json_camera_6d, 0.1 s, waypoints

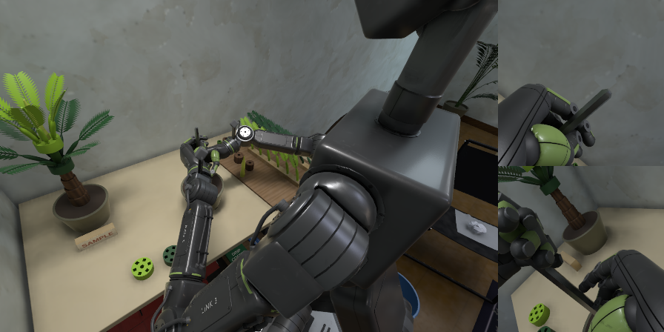R -167 29 814, -25 85 -46, -97 -18 19, 34, tips 16 14 124, 15 81 127, 6 43 73, -10 39 64, -22 40 57. L -137 -80 763, 38 -53 76, 91 34 -23, 0, tips 13 -62 115, 23 -48 121, 4 -44 118, -12 -48 119, -28 -59 110. Base. Camera 745, 9 -75 -66
{"right": {"position": [-0.167, 0.029, 0.814], "rotation": [-0.079, -0.495, -0.865, -0.966, -0.176, 0.189], "gripper": 0.034, "thumb": [0.016, 0.014, 0.124], "index": [0.015, 0.081, 0.127], "middle": [0.006, 0.043, 0.073], "ring": [-0.010, 0.039, 0.064], "little": [-0.022, 0.040, 0.057]}, "left": {"position": [-0.137, -0.080, 0.763], "rotation": [0.140, -0.780, -0.610, 0.913, 0.340, -0.225], "gripper": 0.000, "thumb": [0.013, -0.062, 0.115], "index": [0.023, -0.048, 0.121], "middle": [0.004, -0.044, 0.118], "ring": [-0.012, -0.048, 0.119], "little": [-0.028, -0.059, 0.110]}, "base": [0.000, 0.000, 0.000]}

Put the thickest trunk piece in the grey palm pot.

{"right": {"position": [-0.166, 0.030, 0.814], "rotation": [-0.080, -0.494, -0.866, -0.966, -0.175, 0.189], "gripper": 0.041, "thumb": [0.016, 0.008, 0.123], "index": [0.014, 0.085, 0.126], "middle": [0.006, 0.044, 0.074], "ring": [-0.010, 0.040, 0.066], "little": [-0.021, 0.040, 0.058]}, "left": {"position": [-0.139, -0.078, 0.761], "rotation": [0.132, -0.786, -0.604, 0.918, 0.327, -0.225], "gripper": 0.056, "thumb": [0.013, -0.003, 0.125], "index": [0.025, -0.080, 0.124], "middle": [0.001, -0.079, 0.124], "ring": [-0.013, -0.078, 0.122], "little": [-0.026, -0.088, 0.108]}, "base": [0.000, 0.000, 0.001]}
